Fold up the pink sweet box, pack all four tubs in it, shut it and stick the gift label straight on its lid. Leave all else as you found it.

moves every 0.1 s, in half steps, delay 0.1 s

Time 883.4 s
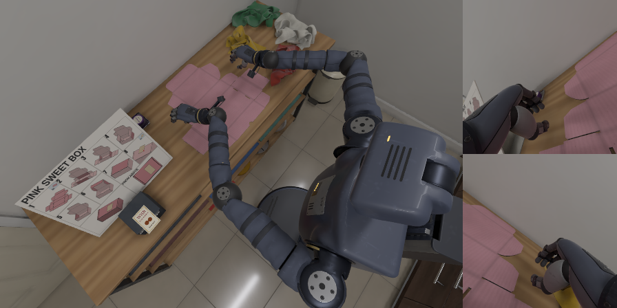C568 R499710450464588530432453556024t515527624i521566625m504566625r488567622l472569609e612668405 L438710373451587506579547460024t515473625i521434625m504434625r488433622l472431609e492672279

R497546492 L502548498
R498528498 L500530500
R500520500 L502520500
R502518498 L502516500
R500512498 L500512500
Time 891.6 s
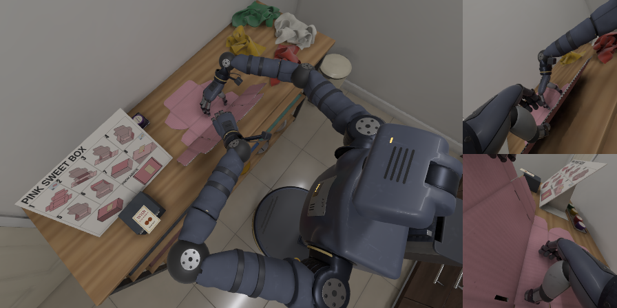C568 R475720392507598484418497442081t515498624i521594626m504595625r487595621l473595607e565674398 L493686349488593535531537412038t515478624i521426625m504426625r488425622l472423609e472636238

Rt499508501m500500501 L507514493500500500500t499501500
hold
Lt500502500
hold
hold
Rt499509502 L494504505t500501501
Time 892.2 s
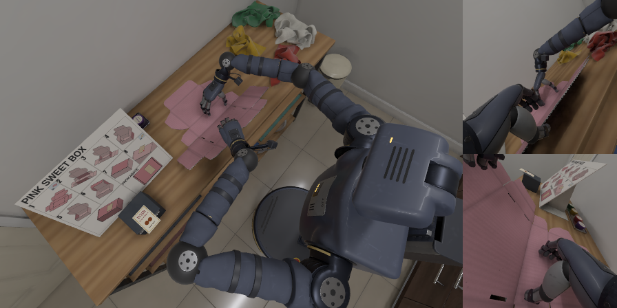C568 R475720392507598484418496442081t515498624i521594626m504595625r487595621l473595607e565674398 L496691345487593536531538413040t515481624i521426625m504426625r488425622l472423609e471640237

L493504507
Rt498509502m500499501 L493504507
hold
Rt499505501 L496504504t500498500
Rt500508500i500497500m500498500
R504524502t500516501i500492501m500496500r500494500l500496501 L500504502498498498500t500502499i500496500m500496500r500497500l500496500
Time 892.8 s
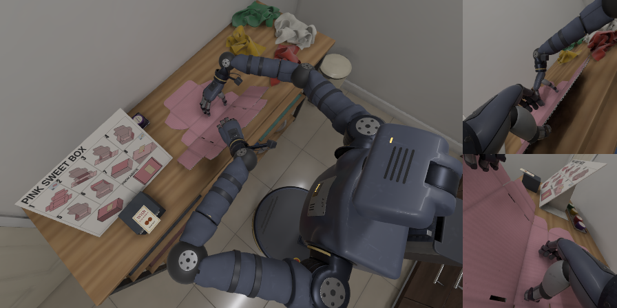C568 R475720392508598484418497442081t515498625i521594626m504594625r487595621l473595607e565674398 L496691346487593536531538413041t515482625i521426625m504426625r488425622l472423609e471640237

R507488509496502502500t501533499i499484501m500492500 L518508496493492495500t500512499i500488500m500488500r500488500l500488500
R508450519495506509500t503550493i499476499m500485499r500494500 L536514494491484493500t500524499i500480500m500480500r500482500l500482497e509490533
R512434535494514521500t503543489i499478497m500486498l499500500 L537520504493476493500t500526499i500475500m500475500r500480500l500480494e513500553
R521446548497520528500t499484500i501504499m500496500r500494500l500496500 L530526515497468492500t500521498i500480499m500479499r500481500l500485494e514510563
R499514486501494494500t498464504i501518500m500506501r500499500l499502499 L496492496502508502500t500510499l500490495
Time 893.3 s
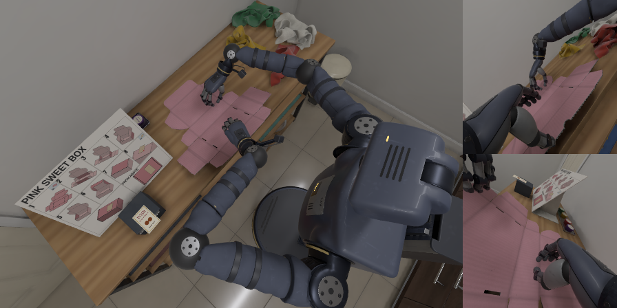C568 R477711398497598481415488448013t518546618i520567624m504580624r488588621l473587610e571672401 L502695346488595530545532416090t515506624i521401626m504402626r487405622l472403606e472640244

Ri501519501 Li500496499m500495500r500492500
R481518472501492488500l499505499 Lm500498500r500496499
Rl499505499
hold
R506500503 L509502507498496500500
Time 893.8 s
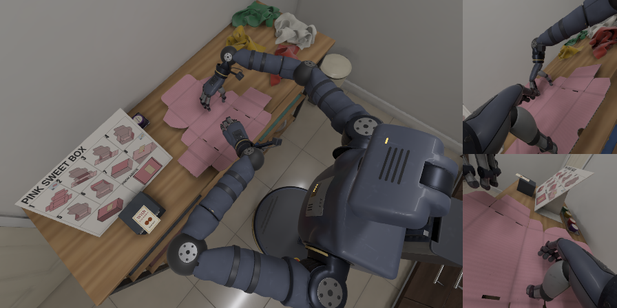C568 R476714394504598482417493445066t515506624i521587625m504587625r487587621l473588610e568673400 L500693345489594531539533414096t515512623i521395624m504394625r487393621l473399604e472639242

L511514509498484496500
L518526514499470494500
L528530521499464494500
R505496508500502504500 L531530527499466494500
R515484529499510514500 L527536523499468494500e529522569
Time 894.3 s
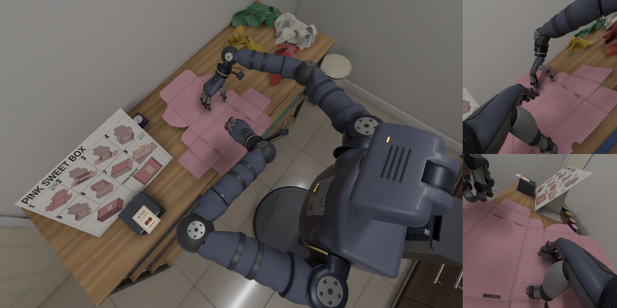C568 R476714395504598482417493445066t515506624i521587625m504587625r488587621l473588610e569673400 L505698349487595528558530424096t515512623i521395624m504393625r487393621l473399604e475643253

R523472546496518524500 L520548514502472496500e524536556
R526466556495522531500 L516572502509482505500e514584539
R526466556495522531500 L515592492516492514500
R522470556497522530500 L513594489520498520500e510634503
R522476554497524530500 L511582491520500520500e513638491
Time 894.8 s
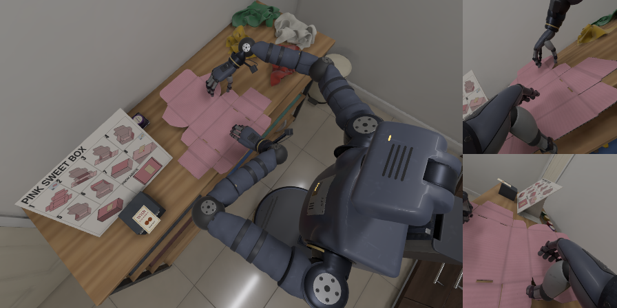C568 R481706407477595481413471460066t515506624i521587625m504587625r488587621l473588609e584674404 L510716351478592532568538438096t515512623i521395624m504393625r487393621l473399604e480658265

R519478552497524530500 L507566493516498516500e517610488
R517478553497522530500 L504550498511498511500e517580486
R511484551497522532500 L502542500505500506500e513560485
R501492548495522533500 L498534498
R489502547495520533500 L498524498500500500500
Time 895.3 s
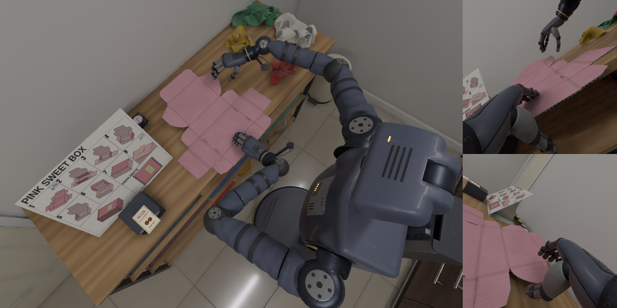C568 R484700422447584487419446480066t515506624i521587625m504587625r488587621l473588609e599676405 L511729350467585542564552443096t515512623i521393624m504390624r487392621l473398604e483685262

R477510549497520530500 Li500502501m500505502r500502501
R467518548497520530500 Li500503501m499507502r500503502
R462518544497520532500 Li500504501m500508502r500504502
R462520544495522533500e452584461 Li500505502m499509503
R466520542497520528500e445578457 Lm499510503r500505502
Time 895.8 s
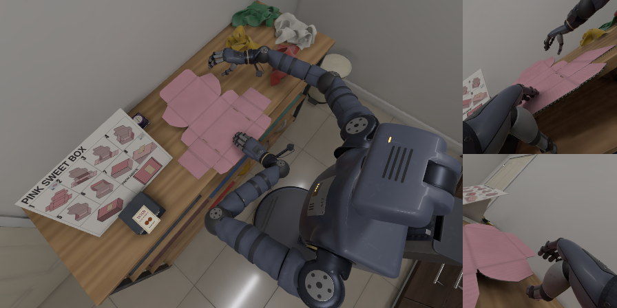C568 R476701434423564496436423495066t515506624i521587625m504587625r488587621l473588609e596689400 L511730350465583543563555445096t515512623i521391623m504389624r488391621l473398604e484687262

R478516524498512516500 Li499506502m499510503
R491506509 Lm499511503r500505502
Li499506502m499512503r500506501
hold
Lm499513503
R498502500500500500500 Li500506502r500505501
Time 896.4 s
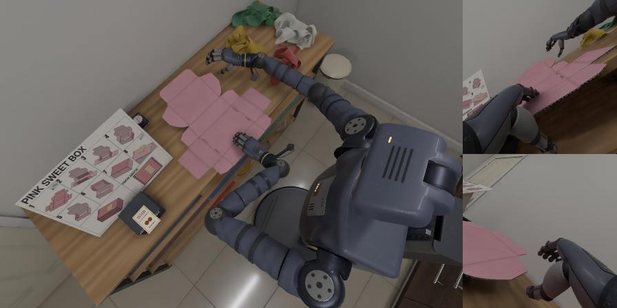C568 R473703439417556501444417501066t515506624i521587625m504587625r488587621l473588609e589700395 L511730350465583544562555445096t515512623i521393624m504391625r488393621l473398603e484686262

R496504500 Lm500513503
Lm500514502
Lr500504502
R496502502 Lm500515502
hold
Lm499515502
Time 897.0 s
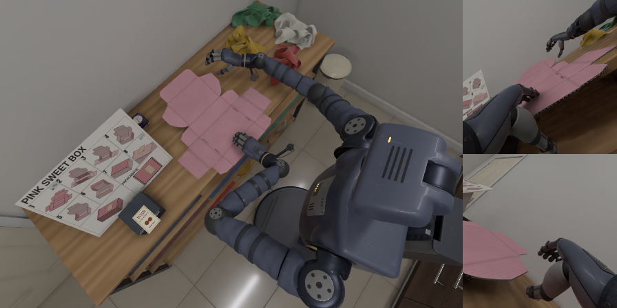C568 R472703439417556501444417501066t515506624i521587625m504587625r488587621l473588609e589700394 L511730350465583544562556445096t515512623i521394624m504391625r488393622l473398603e484686262

Lm499516502
Lr499504501
hold
Lm499517502
hold
hold
Lm500517502r500504500
Lm500518502r500503500
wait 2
Lm499519502
hold
Li500504501
Lr500502501
Lm500520502
Li499505501
Li499506501
Li499507502r500502501
Li500508502m499521502
Li500509502r500501501
Li500510502
Li499511503
Li499513503r500501500
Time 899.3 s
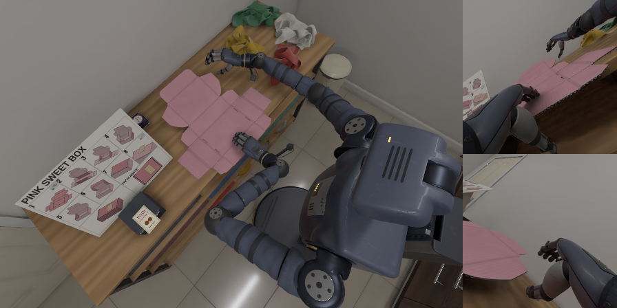C568 R472704439417556501444417501066t515506624i521587625m504587625r488587621l473588609e588700394 L510729350465583544562556445096t515512623i521397625m504393625r487394622l472397603e484686262

hold
Li500512503
Lm500520502
Lr500500499
hold
Lr500499500
hold
hold
hold
Lm499520502
hold
hold
hold
Li499511502
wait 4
R478514484 Lm499519501
R463520468500498498500
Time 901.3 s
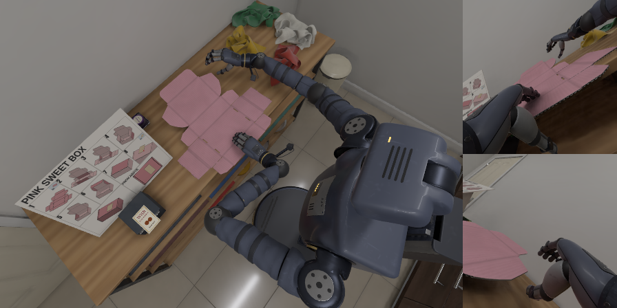C568 R472704439417556501444417501066t515506624i521587625m504587625r488587621l473588609e588700394 L510729350465582544562556445096t515512623i521398625m504394625r487393622l472397603e484686262

R466500461500496496500
R485464467501496494500
R505436471501494490500
R521422470501490486500e547424543
R530422463500486480500
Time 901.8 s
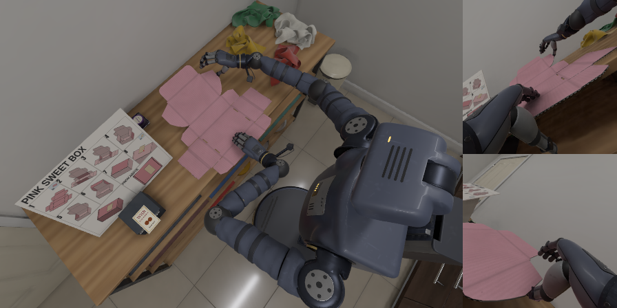C568 R468697429421561498439421498068t514505624i521587625m504587625r488587621l473588609e589696396 L510729351465582544562556445096t515512623i520398625m504394625r487393622l472397603e484686262

R534430458500482478500t501503501
R534446460500478476500 Li500511503m500518502
R532462463498474476500
R530472463498472476500t502503500
R530478463498472476500t502503500 Li500511502
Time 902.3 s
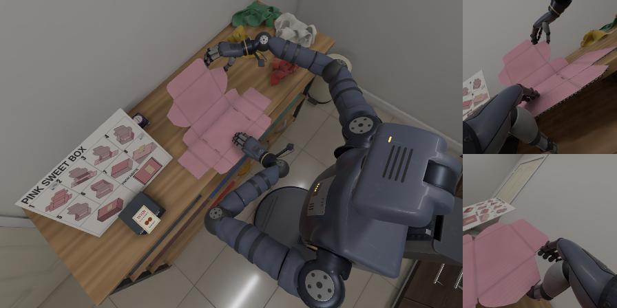C568 R478682418436575484426434485067t514505625i521587625m504587625r488587621l473588609e598677404 L510729350465582544562556445096t515512623i521398625m504394625r487393622l472397603e484686262

R532482461498472476500
R534486454497472474500t503502500
R529496451499472474500
R523506449499472472500e482482502
R517516450499474472500e474482503
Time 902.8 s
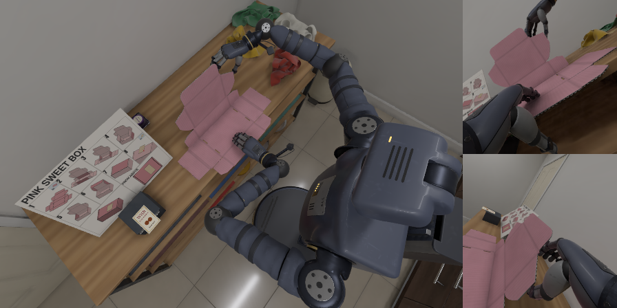C568 R488679406460587470420451466065t514507624i521587625m504587625r488587621l473588609e596671406 L510729350465582544562556445096t515512623i521398625m504394625r487393622l472397603e484686262

R513524448501474474500t503501500
R504536443501474474500
R494546440501476472500t503500500 Lm500517502
R482554442503476472500
R472558447504474476500t503499500
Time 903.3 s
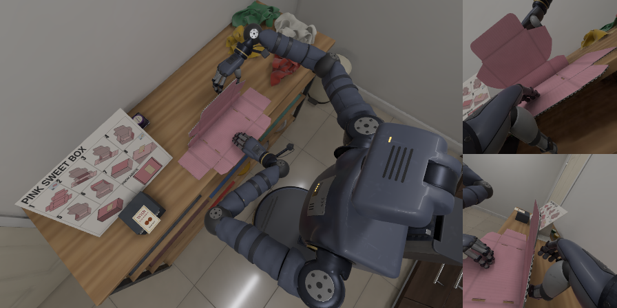C568 R491688391491593466420473446065t515508624i521587625m504587625r488587621l473588609e588670405 L510729350465582544562556445096t515512623i521398625m504394625r487393622l472397603e484686262

R465560451506474477500
R461564456508474477500
R467572471512480479500
R474578483514488482500t498509501
R489562487511496491500t496513501 Li501511503
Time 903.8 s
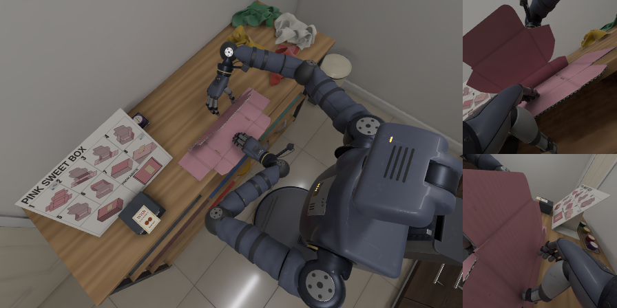C568 R485704381518595475430495429076t520497624i521587625m504587625r488587621l473588609e567672399 L510729350464582544562556446096t515512623i520398625m503394625r487393622l472397603e484686262

R503538486508500501500t496515501e517506506 Lm502516502
R509528487507502507500t492519501
R507528489505500508500t490522500 L500522500i501511502
R505530491503500508500t489524500
R503534492503500510500t489526499
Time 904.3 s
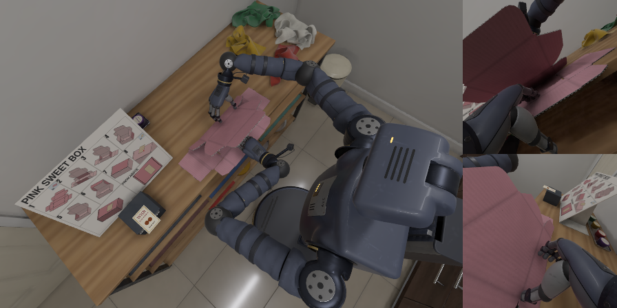C568 R487711379520597484431502428077t521495624i521587625m504587625r488587621l473588609e568673399 L510729350464582544563556446096t515512623i521398625m504394625r487393622l472397603e484686262

R501534494t488527499
Rt488529498
Rt488530497 Lm501515502
Rt488532496 L500522502
Rt487533496i501497500
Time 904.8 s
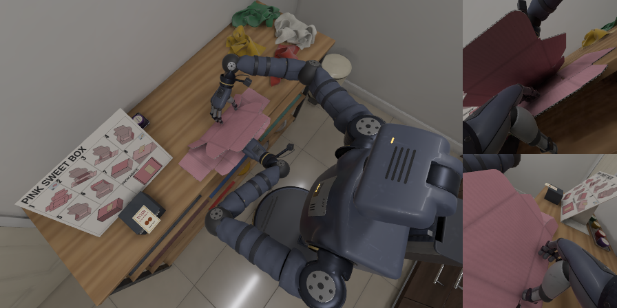C568 R489712378519597487431503428076t520498624i521589625m504587625r488587621l473588609e571673400 L510729350464582544563556446096t515512623i522398625m504394625r487393622l472397603e484686262

Rt487534495 Li500511502
Rt487534495i501495500
Rt486535494
R487528493t486536494i501495501 Li499511503
Rt485536494i501495501
Rt485537494i501494501
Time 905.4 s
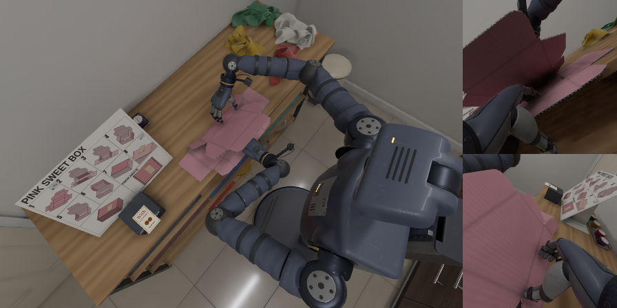C568 R489712378519597487430504428073t518501624i521589625m504587625r488587621l473588609e571673401 L511729350464582544563556446096t515512623i521398625m503394625r487393622l472397603e484686262

Rt485537493
Lm502515501
Rt485538493i501494500
R487530495t485539493 Li501511502
hold
Rt484539493
hold
Lm502514502
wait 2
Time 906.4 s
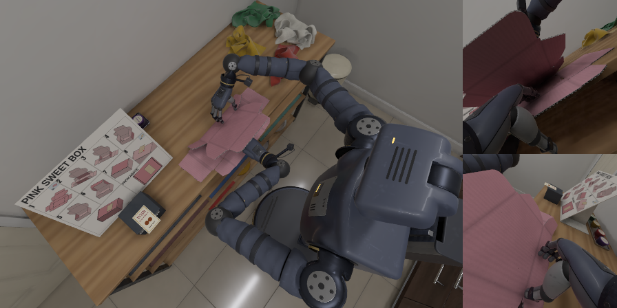C568 R489712378519597487430504429072t516501624i521587625m504587625r488587621l473588609e572673401 L510729350464583544563556446096t515512623i521398625m504394625r487393622l472397603e484686262

hold
Rt485538493
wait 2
Ri502495500
hold
Rt485537494 Lm502513502
hold
R486528497
R479514506488496501500
R469496513484496498500t485537494
R471470515480498500500t503499501i500499500
R483446512481500508500t510477505i499502500
R506438521483508514500t512473505i499503500 L502522502m500512502
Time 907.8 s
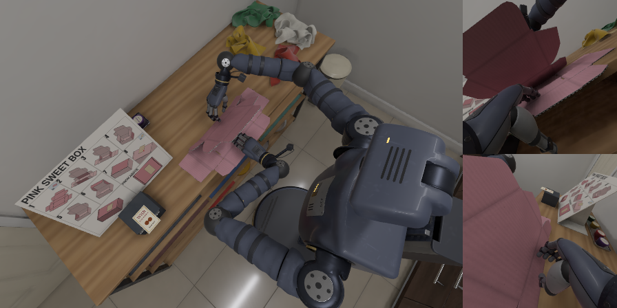C568 R484709379521595478431499428036t502534619i522582625m504587625r488587621l473588609e566673399 L510729350465582544563556446096t515512623i522398625m505395625r487393622l472397603e484686262

R523440532488516517500t508482502i499503500
R532444541490522521500t505490500i500503500
R533444545492524523500t504494500e583486526 Li499510502
R527448549494524523500i500502500 L500522502
R518452554494524523500 Lm501512503
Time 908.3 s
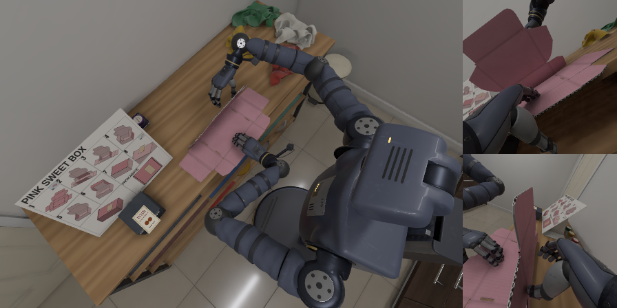C568 R489692386500594467423479440065t514506624i521586625m504587625r488587621l473588609e580671404 L510729350465582544563556446096t515512623i521398625m504394625r487393622l472397603e484687262

R508456559494524525500
R502460562496524524500t500501500
R494468557498522524500t499501500 Lm501511502
R483480550498522524500
R480492540500520520500t499501500
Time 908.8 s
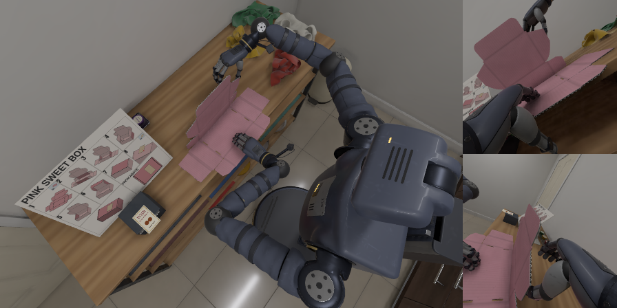C568 R491680401472590467419459458067t516505624i521587625m504587625r488587621l473588609e593669406 L510729350464582544563556446096t515512623i521398625m504394626r487393622l472397603e484687262

R479502532499516514500
R481506528499514512500
R481508526499514512500
R488506517501510508500
hold
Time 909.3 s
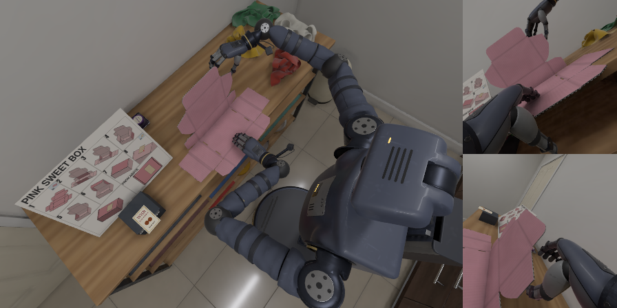C568 R485679409454584472420447471067t515506624i521587625m504587625r488587621l473588609e596672406 L510729350464582544563556446096t515512623i521398625m504394626r487393622l472397603e484687262

Li501510503m501510502
hold
hold
hold
R498506504
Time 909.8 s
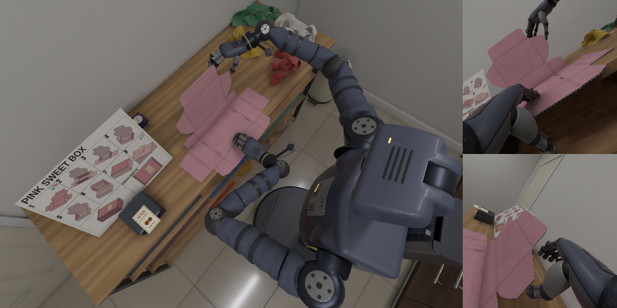C568 R485679410453584473420446472066t515506624i521587625m504587625r488587621l473588609e596672406 L510729350465582544563556446096t515512623i521398625m504394626r487393622l472397603e484687262

R499506506 Li500510502
hold
Li500509502
Lm501510501
hold
R493504509500502504500
R488506517499508508500 L500522502i501510502
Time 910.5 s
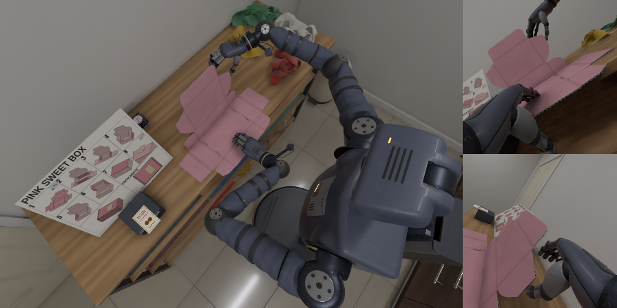C568 R485679410453584473420446472066t515506624i521587625m504587625r488587621l473588609e596672405 L510729350465582544563556446096t515512623i521397625m504394625r487393622l472397603e484687262

R486506520499510508500
Li501511502
R497502506500502502500
Li500511503
Lm501510502
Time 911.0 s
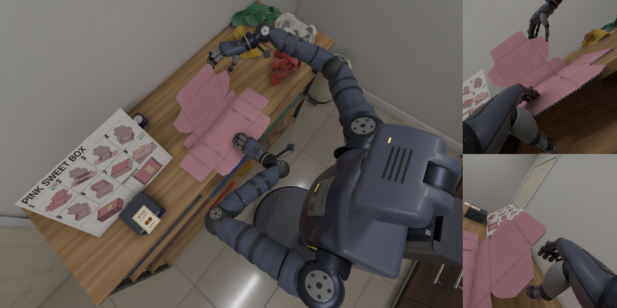C568 R483679413447581476422442476066t515506624i521587625m504587625r488587621l473588609e597673405 L510729350465582544563556446096t515512623i521397625m504394625r487393622l472397603e484687262

hold
hold
Lr500500499
hold
Lm501511503
hold
Lr500500501
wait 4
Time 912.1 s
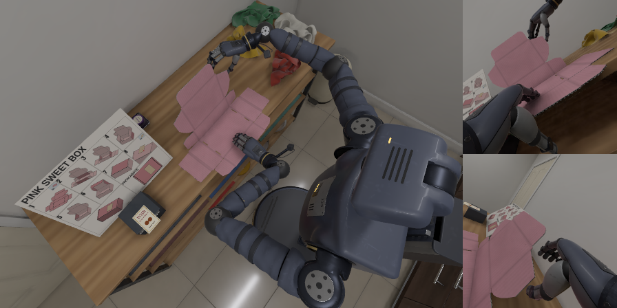C568 R483679413447581476422442476066t515506624i521587625m504587625r488587621l473588609e597673405 L511729350465582544563556446096t515512623i521397625m504393625r487393622l472397603e484687262

hold
Lm501512502
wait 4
Lm501512501
hold
hold
R526502538500498498500t500496500i500504500m500504500r500505500l500505498 L510500481493506495500t500491501i500508502m501506501r500504500l500504502
R555502567501496494500t500495500i500505500m500505500l500506498e518486502 L522478458496512498500t500483502i500503501m500502501r500512500l500510505
R580510558507488485500r500505500e526476503 L528470439504520504500t500484501i499500500m499499500l500510505
R595518528512482479500 L525468425511524509500t500487500r500511500l500511503e471504431
R600524512513478475500 L522472415513526513500t500489499i500498499m500497499r500511500l500511502e475528408
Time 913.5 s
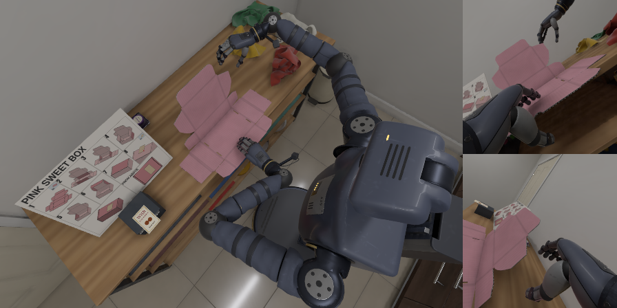C568 R496681424455586476420449469075t514502624i521592625m504592625r487593621l473593608e600671406 L515725341467580550555559441084t515496625i521400626m504396626r488404622l472407608e480684258

R597528504513476473500 L518476420516526514500t500487500i500499500r500511500l500512501e479520412
R584534493513476471500 L507486451518526514500t501488499i500507501m500506500r500495500l499490497e477492432
R566540477515478472500 L494496482518526514500t500497500i500503500m500504500r500502500l500495500
R527542445520480476500 L486504501518528516500t500498500i500511499m500511500r500510499l500505500
R487542415520482478500 L481508508516528516500i500508499m500512500r500510499l501509501
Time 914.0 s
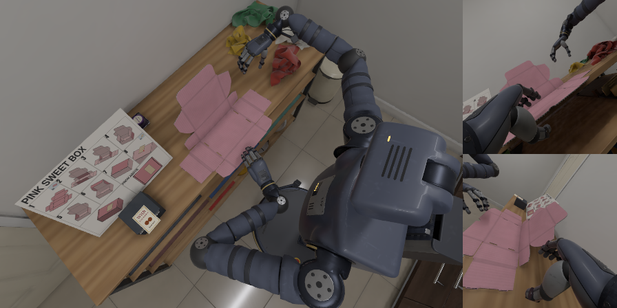C568 R518690422481596482419474448076t515501624i521592625m504592625r487593621l472594607e610666406 L517720328471567568532574441067t515482624i521404626m504398625r488411622l472409608e474686238

R466542401520484480500 L471510515513524513500i500510499m500512500r500510500e487472475
R460542402520484484500 L466512520511518509500i500512500m500512500l500503500e490478485
R458544406517484486500 L477508514507510505500i500513500m500512500r500504500l500504500
R453544410513486489500 Li500506500m500512500
R445546415507488493500 Lt500503500i500505500m500505500
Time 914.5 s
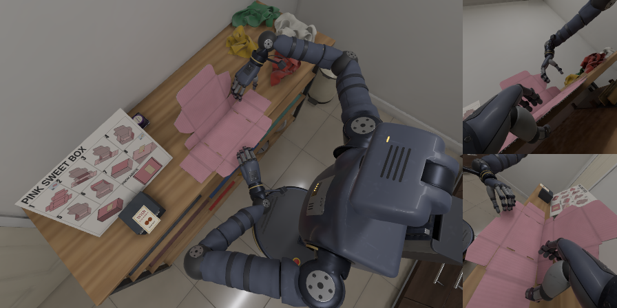C568 R510702397499600498425497433076t515501624i521592625m504592625r487593621l472594607e604669406 L511722332477558579515582444047t515482624i521422625m504417625r488424622l473421609e471680232

R438548422504488500500e435524495 L500500500m500505500
R434550426500488500500e433524491 Lt501488498i500507499
R437544434500488500500 Lt502472494i500513498m500506499
R462528458 Lt500496500i500502500m500501500
R486510483500498502500 Lt499509502i501496501
